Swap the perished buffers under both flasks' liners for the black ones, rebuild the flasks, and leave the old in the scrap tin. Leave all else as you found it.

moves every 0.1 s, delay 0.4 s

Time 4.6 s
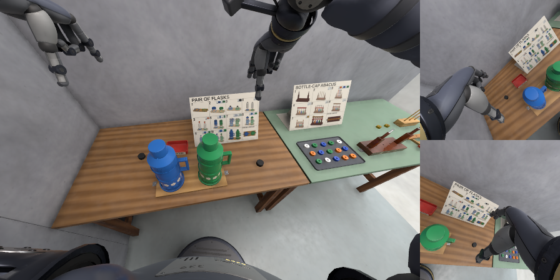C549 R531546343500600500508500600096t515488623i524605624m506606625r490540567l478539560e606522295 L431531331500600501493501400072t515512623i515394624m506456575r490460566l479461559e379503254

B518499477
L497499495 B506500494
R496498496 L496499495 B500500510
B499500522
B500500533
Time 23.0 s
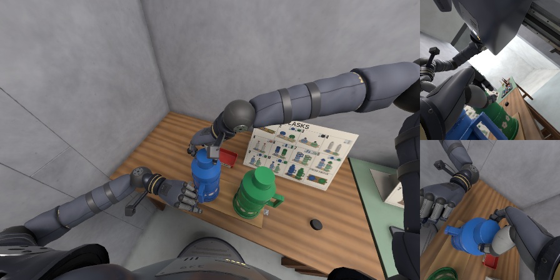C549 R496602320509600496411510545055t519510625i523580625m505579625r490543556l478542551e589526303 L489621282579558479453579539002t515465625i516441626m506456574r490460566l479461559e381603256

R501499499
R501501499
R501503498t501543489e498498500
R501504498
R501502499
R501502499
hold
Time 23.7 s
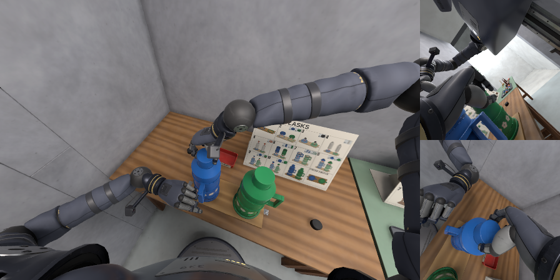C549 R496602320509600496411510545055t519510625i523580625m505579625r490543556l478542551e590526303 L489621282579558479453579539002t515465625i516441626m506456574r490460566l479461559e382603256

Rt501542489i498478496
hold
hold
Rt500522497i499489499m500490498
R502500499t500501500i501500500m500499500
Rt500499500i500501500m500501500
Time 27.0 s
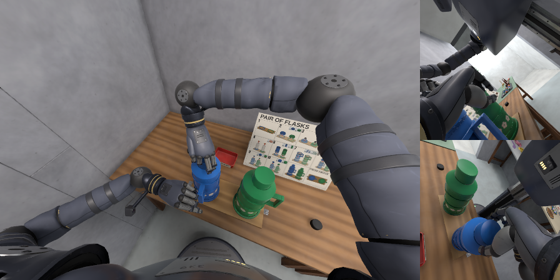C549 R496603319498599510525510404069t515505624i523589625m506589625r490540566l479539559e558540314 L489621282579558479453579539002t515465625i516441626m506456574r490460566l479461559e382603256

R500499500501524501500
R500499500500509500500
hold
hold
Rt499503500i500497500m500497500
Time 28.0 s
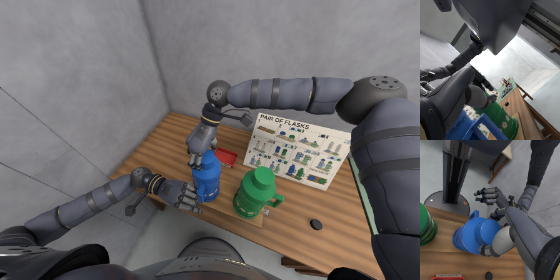C549 R496603320507599508436511424060t515509624i523585625m506585625r490540566l479539559e578540311 L489621283579558479453579540002t515465625i516441626m506456574r490460566l479461559e381603256

R501503499500458500500i499489499r500500497l501500497
R501504500500446500500t501525495i499487498m500487497r500500497
R501504500500441500500m500487498r500500497l501501498
R501504500500441499500m500488498r500500497l500500498
R501503500500441499500i499489499l500500498
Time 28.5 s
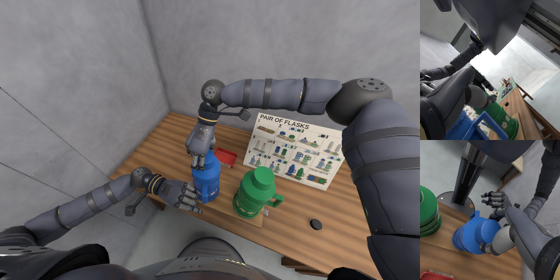C549 R496603320504599510460511409056t516512625i523583626m506583625r490540564l479539557e574541312 L489621283579558479453579540002t515465625i516441626m506456574r490460566l479461559e381603256

R501503500500440499500t500526496r500500497l500500498
R500503500500440500500e481489498
R500503500500440500500
R501503500501440499500r499501499l500501499
R501503500500440499500
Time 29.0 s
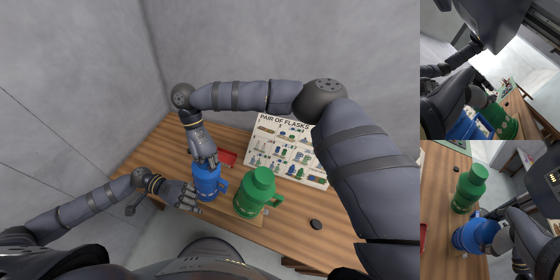C549 R497603320492599507570511430056t516511624i523582625m506582625r491540559l479539553e554542314 L489621283579558479453579540002t515465625i516441626m506456574r490460566l479461559e382603256

R500503500500440500500e510493499
R500503500500440500500r500501499l500501499e514477495
R501503500500441500500e519472493
R501503499500441500500e529489496
R501503499500440500500r500502499
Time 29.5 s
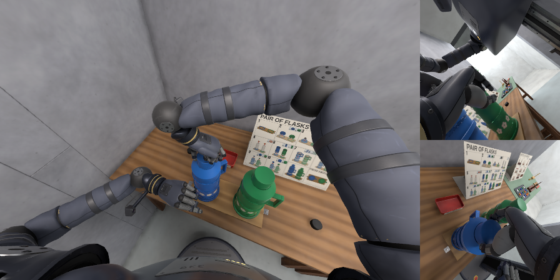C549 R496603320490599498597510521056t516511624i523582625m506582625r490541557l479541551e552536313 L489621283579557479453579540002t515465625i516441626m506456574r490460566l479461559e382603257

R501503500500440500500
R501503499500440500500
R501503499500440500500
R501504499500441500500e542505488
R501504499500444500500e528488486
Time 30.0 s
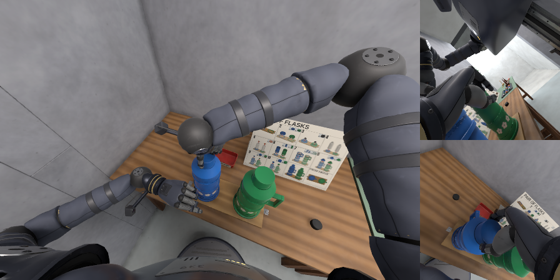C549 R496603320498599490514510598056t516511624i524582625m506582625r490543556l478541550e570528310 L489621283579558479453579540002t515465625i516441626m506456574r490460566l479461559e382603256

R502503499500451500500e517484488
R501503500500461501500t499526495
R501503501499477501500
R502503501
hold
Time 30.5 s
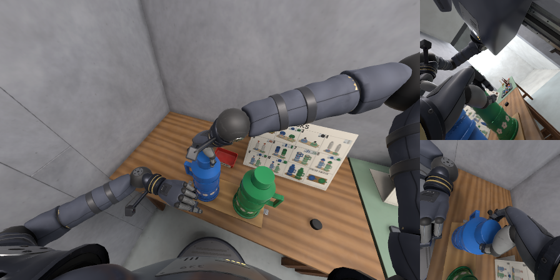C549 R496603320508599493427511568056t516511624i524582625m506582625r490543556l478541550e586527305 L489621283579558479453579540002t515465625i516441626m506456574r490460566l479461559e381603257

R501503501500500500500
Rt499520498i499491500m500490499
Rt500508500i500497500m500496500
R502502501t500499500i500501500m500501500
Rt500498500i500502500m500502500
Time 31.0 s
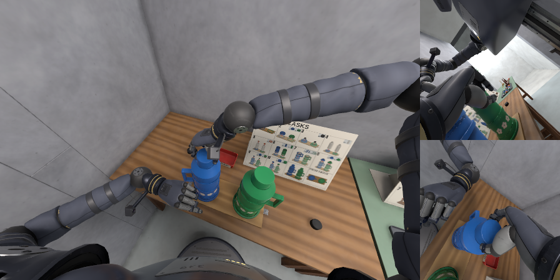C549 R496603320509599496411510545055t515512624i524582625m506583625r490543556l478541550e589526304 L489621283579558479453579540002t515465625i516441626m506456574r490460566l479461559e382603257

R501501500500501499500t500497500i500503500m500503500
R501499500500512500500t500497500i500504500m500504500
R501498500500526500500t500495500i500505500m500505500r500499502l500500503
R500499499500539500500i500503500m500502500r500498506l500499503e491509507
R500499500500548500500t500498500r500499504l501498506e484520513
R500499501500555500500i500499500r500497504l500499503
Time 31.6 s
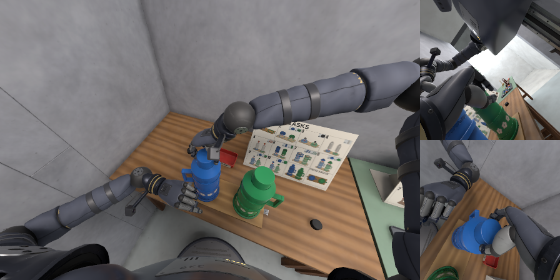C549 R496603320509599495413511547062t515508624i524586625m506586625r490543556l478541550e589526303 L489621282579558479453579539002t515465625i516441626m506456574r490460566l479461559e382603256

R500500501500558500500r500498504
R500500500500559499500l500500502
R500500499500559499500
R500500499500559499500r500500502e455495504
R501500499500559499500r500501501l500500502
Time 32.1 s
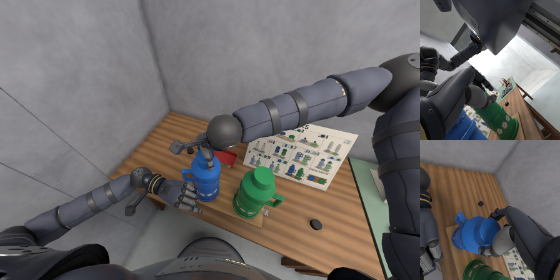C549 R496603320500599489488511599069t515505624i524589625m506589625r490539563l478540556e577529309 L489621282579558479453579540002t515465625i516441626m506456574r490460566l479461559e381603256

R501500499500559499500r500501501e470518506
R500500498499559500500e480533508
R501501498499559500500l501499501
R501501499499559500500
R500500499499559500500
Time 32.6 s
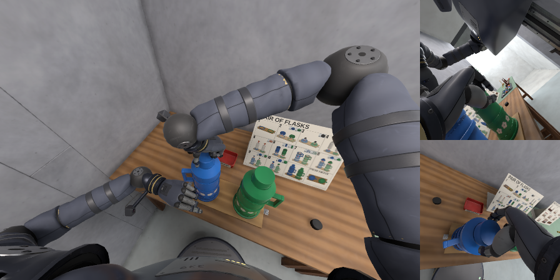C549 R497602320492599494576510564069t515505624i524589625m506589625r490540565l478540559e559528311 L489621283579558479453579540002t515465625i516441626m506456574r490460566l479461559e382603257

R499500498500558500500
R500500499500558500500
R500500500500559500500e516503501
R501500500500559500500
R500500500500558500500
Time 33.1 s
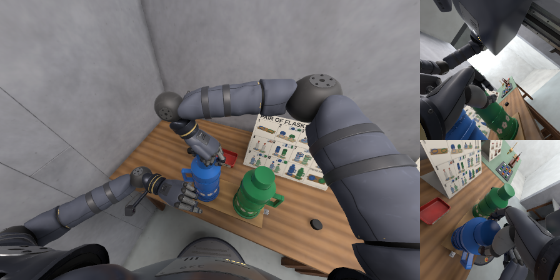C549 R496602319490599504591511460069t515505624i524588625m506589625r490540566l479539560e552540314 L489621283579558479453579540002t515465625i516441626m506456574r490460566l479461559e382603256

R500500499500558501500
R500500500500559501500
R500499500500552501500
R500499500500541501500
R500500500500525501500
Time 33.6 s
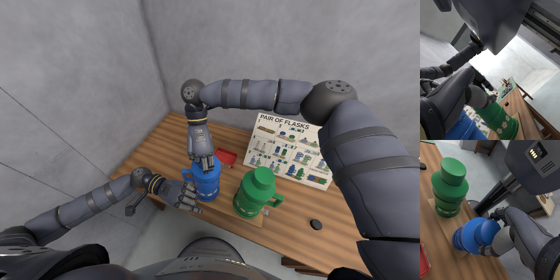C549 R496602320500599511505510401069t515505624i524588625m506589625r490540566l479539560e562543314 L489621282579558479453579540002t515465625i516441626m506456574r490460566l479461559e382603256

R500500500500510501500
hold
R500500500501500500500
hold
Rt500503500i500498500m500498500
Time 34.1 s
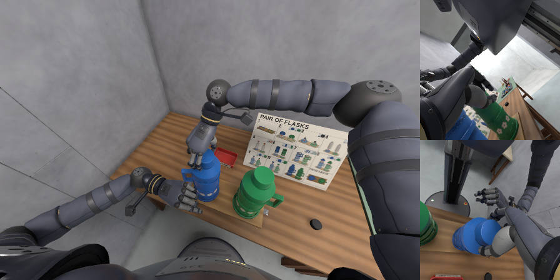C549 R496602320507600507437510423069t515505624i524588625m506589625r490540566l479539560e578542311 L489621283579558479453579540002t515465625i516441626m506456574r490460566l479461559e381603256

Rt500511500i500489500m500490500
Rt500503500i500498500m500499500
Rt500508500i499497500m500497500r500500499l500501499
R500500500500499500500t500517499i499493500m500493499r500500497l500500497
R500501500500490500500t501525497i499488499m500488498
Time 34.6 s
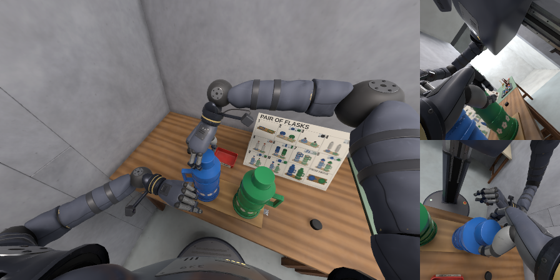C549 R496602320507599508436511424066t516506624i524587625m506588625r490540566l479539560e579542311 L489621283579558479453579540002t515465625i516441626m506456574r490460566l479461559e381603256

R500502500500477500500t501523497i499488499r500500497l501500497
R500503500500462499500t501525496i499485499m500487498r500500497
R500504500500449499500l501501498
R501504500500442500500r500500497l500500498
R501504500500441500500i499487499l500500498
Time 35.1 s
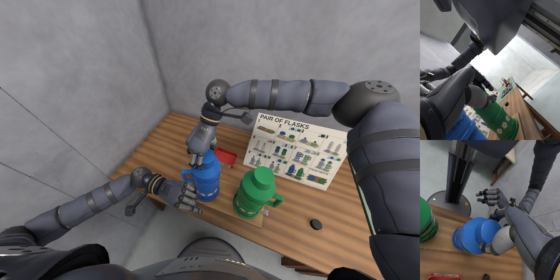C549 R496602320505599509445510417056t516512625i524583625m506584625r490540563l479539557e578542311 L489621283579558479453579540002t515465625i516441626m506456574r490460566l479461559e381603256

R501504500500441499500r500501497l500500498e466495501
R501504500500440499500e472490499
R501504500500440499500t500526495r499501498l500501498
R501504500500440499500
R501504500500440500500
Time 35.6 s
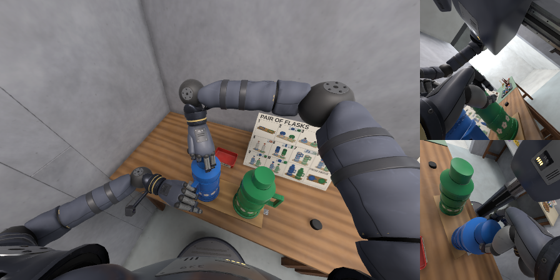C549 R496602320495599510537511408056t516511625i524582625m506583625r491540559l479539554e561544314 L489621283579558479453579540002t515465625i516441626m506456574r490460566l479461559e382603257

R501504500500440500500r500502499l500501499
R500504500500441500500
R500504500500441500500e513482497
R500504500500440500500e521480496
R501504500500440500500e528486496
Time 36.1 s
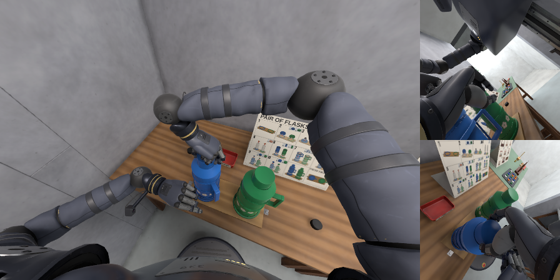C549 R497602320489599500599511493056t516511624i524582625m506582625r490541556l479541551e552538314 L489621283579557479453579540002t515465625i516441626m506456574r490460566l479461559e382603257

R501504499500440500500e537498497
R501504499500440500500e543504496
R501504499499440500500e547505493
R501504499499440500500e547506490
R501504499499441500500e544506488
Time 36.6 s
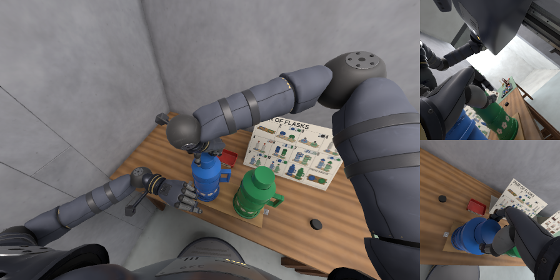C549 R496602320495599491551510585056t516511624i524582626m506582625r490543556l478541551e561530312 L489621283579557479453579540002t515465625i516441626m506456574r490460566l479461559e382603257

R501504499499442500500e534494486
R501504499500449501500t498526496e522485487
R502504499500458501500
R502504500499472500500
R502504501499488500500
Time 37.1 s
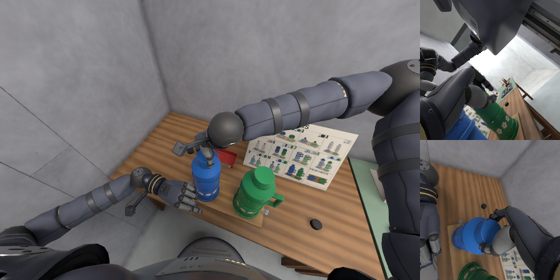C549 R496602320506599491447511584056t516511624i524582625m506583625r490543556l478541551e583531308 L489621283579558479453579540002t515465625i516441626m506456574r490460566l479461559e381603257

hold
hold
hold
Rt500513499i499494500m500494500
R502503501t501500500i500499500m500499500
